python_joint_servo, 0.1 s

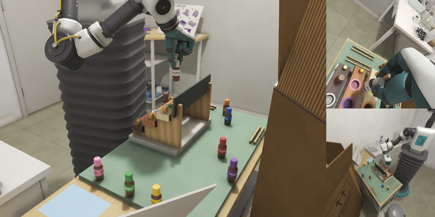R joints 5 35 130 67 -96 -31, 366 -219 252, 1 -1 -100, 39 92 0, 6, tips 15 32 124, 16 61 125, 6 45 63, -10 42 56, -22 42 51. Torso joints 450. Base. Camera 586 -1083 513, -27 86 -43, 96 29 0
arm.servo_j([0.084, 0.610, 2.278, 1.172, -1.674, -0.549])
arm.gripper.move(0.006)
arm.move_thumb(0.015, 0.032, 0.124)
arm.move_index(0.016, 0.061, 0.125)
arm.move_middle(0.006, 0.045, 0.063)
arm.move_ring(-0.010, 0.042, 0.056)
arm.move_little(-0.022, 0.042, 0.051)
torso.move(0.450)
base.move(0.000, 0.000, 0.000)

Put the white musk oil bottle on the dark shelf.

arm.servo_j([-0.094, 0.773, 2.266, 1.315, -1.503, -0.762])
arm.gripper.move(0.000)
arm.move_thumb(0.016, 0.043, 0.121)
arm.move_index(0.018, 0.050, 0.122)
arm.move_middle(0.006, 0.044, 0.063)
arm.move_ring(-0.011, 0.042, 0.056)
